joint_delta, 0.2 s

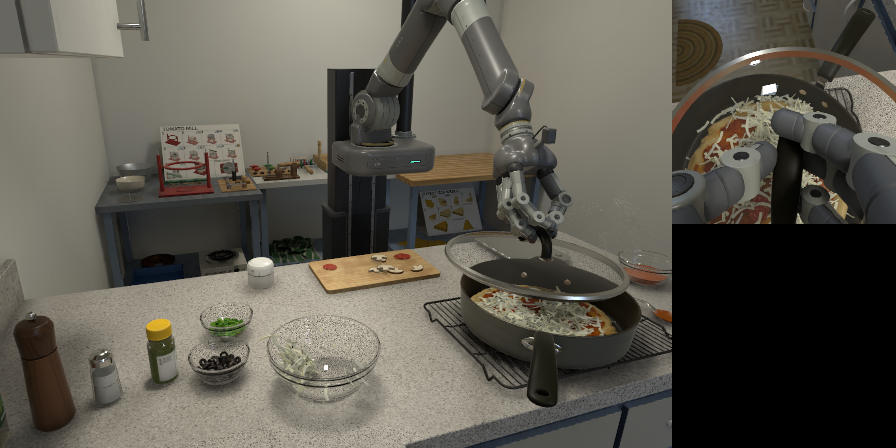R joints -22 33 -21 100 4 13 99, 782 37 1134, 61 -8 -79, -18 -98 -4, 14, tips 0 -17 175, 30 -1 174, 0 21 178, -30 4 176. Torso joints 890. Base. Camera 1430 -557 1415, -90 28 -33, 30 95 0

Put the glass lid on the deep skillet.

R472521488482504503514486t500513494i500500500m500482493r500496498
